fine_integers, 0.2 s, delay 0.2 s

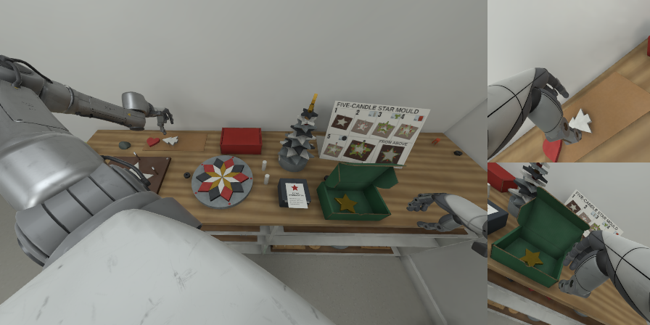R 577 -280 206, 12 8 -99, 84 53 14, 29, tips 15 28 134, 24 74 136, 6 74 135, -12 74 131. L 441 779 136, 2 -1 -100, -87 -49 -1, 47, tips 12 -8 134, 16 -94 135, 7 -47 80, -11 -44 71. Base. Head 36 51. Camera 115 46 696, 51 37 -78, 59 -81 0
57660,-27977,20597,14792,26863,1920,2937,1486,2813,13425,2447,7355,13571,609,7386,13547,-1179,7396,13092,44063,77868,13581,-27105,15870,-289,4684,1156,-772,13393,1634,-9441,13520,684,-4711,8004,-1076,-4356,7098,0,0,0,6256,8930

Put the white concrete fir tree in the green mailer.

57682,-27961,20584,14795,26869,1935,2994,1442,2808,13422,2454,7390,13572,611,7390,13544,-1177,7400,13089,43874,82209,13635,-27299,15572,20,4660,1200,-789,13397,1636,-9402,13519,685,-4712,8013,-1076,-4372,7068,-3,3,-1,6256,8907
